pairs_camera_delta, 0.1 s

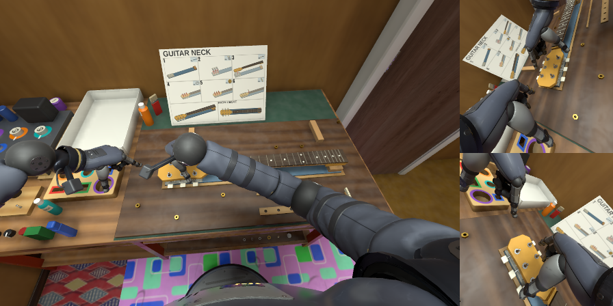R -159 43 634, 0 59 81, -57 -67 48, 72, tips 15 -12 123, 15 106 124, 7 44 74, -10 40 66, -21 39 59. L -321 68 597, 0 59 81, -64 62 -45, 70, tips 15 12 123, 15 -101 125, 7 -43 74, -10 -40 66, -22 -39 59. Base. Head -9 54. Camera 1492, 0 -59 -81

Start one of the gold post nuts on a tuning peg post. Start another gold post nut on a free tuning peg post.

R: position x=+7 y=-2 z=+2 rotation rx=+0.0 ry=-1.0 rz=-1.4 grip=-12 thumb thumb_x=+0 thumb_y=+12 thumb_z=+2 index index_x=+0 index_y=-8 index_z=+2 middle middle_x=+0 middle_y=+0 middle_z=+0 ring ring_x=+0 ring_y=+0 ring_z=-1 little little_x=+0 little_y=+0 little_z=+0 | L: position x=+0 y=+3 z=+0 rotation rx=+0.0 ry=-0.4 rz=-0.6 grip=-6 thumb thumb_x=+0 thumb_y=-7 thumb_z=+1 index index_x=+0 index_y=+7 index_z=+0 middle middle_x=+0 middle_y=+0 middle_z=+0 ring ring_x=+0 ring_y=+0 ring_z=+0 little little_x=+0 little_y=+0 little_z=+0 | base forward=+0 left=+0 turn_left=+0.0
